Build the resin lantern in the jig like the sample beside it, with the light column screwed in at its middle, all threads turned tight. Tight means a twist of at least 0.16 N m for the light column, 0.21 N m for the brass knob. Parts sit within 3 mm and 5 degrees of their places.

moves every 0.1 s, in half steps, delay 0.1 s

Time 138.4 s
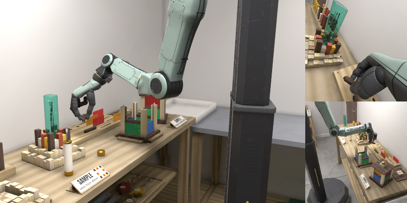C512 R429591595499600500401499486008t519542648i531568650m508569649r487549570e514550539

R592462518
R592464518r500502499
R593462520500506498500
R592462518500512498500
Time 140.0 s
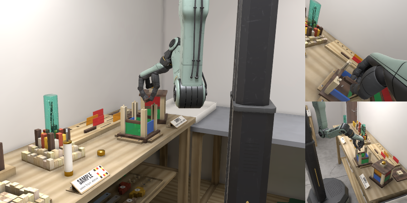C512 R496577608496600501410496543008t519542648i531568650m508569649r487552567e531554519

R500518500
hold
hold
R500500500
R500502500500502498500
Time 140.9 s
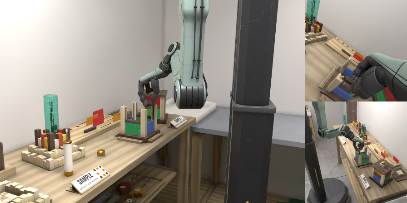C512 R496581608498600501411498546008t519542648i531568650m508569649r487552567e531553518

R500510500
R500510500
R500510500
R500508500
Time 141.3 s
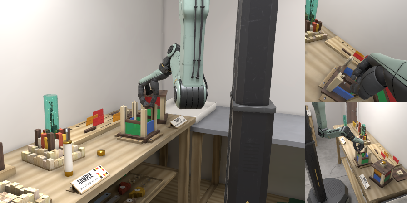C512 R496583608498600501411498546008t519542648i531568650m508569649r487552567e531553517

hold
hold
R500502500
R500516498
R500532498502500498500
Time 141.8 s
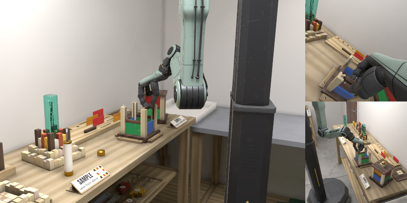C512 R495584608498600501411498546008t519542648i531568650m508569649r487552567e531553516

R500542500
R502546500
R502544500
R500540500
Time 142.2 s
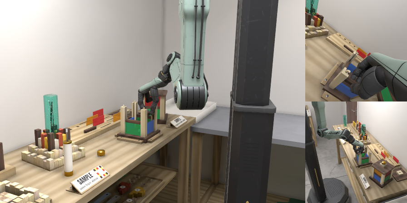C512 R496594608500600501411499546008t519542648i531568650m508569649r487552567e532553514

R500530500
R500518500
R500508500
hold
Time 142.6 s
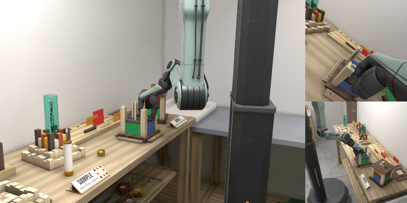C512 R496600608499600501411499546008t519542648i531568650m508569649r487552567e532553513

hold
Rt501513496i498493498m500495498
Rt500505499i499498499m500498499
Rt500499500i500501500m500501500
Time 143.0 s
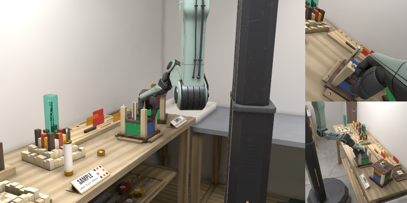C512 R496600608499600501411499546008t519542649i530569650m508570650r487552567e532553513

hold
Rt500499500i500501500m500501500
Ri500501500
Rt500497500i500503500m500503500
Rt500494500i500507500m500506500r500499503
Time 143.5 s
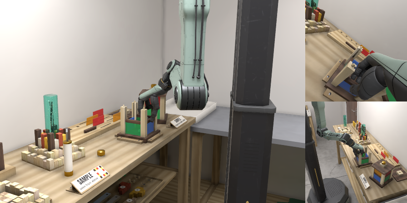C512 R496600608500600501411499546012t519540649i531571650m508571650r487552567e532553513

Ri500506500r500499506
Rt501498500r500499506
Rr500499507
Rr500499506
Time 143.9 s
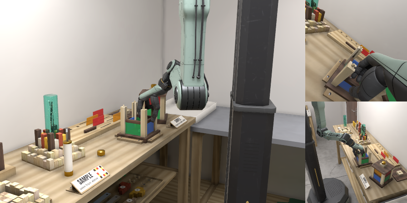C512 R496600608500600501411499546023t519535649i531577650m508577650r487550573e532553513

Rr500498505
hold
hold
R500478498
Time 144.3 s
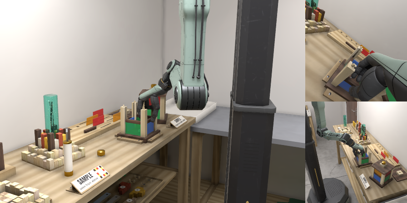C512 R496600608500600501411499546023t520535649i531577650m508577650r487548579e532553513

R500454498
R500440500
R500436502
R498434502
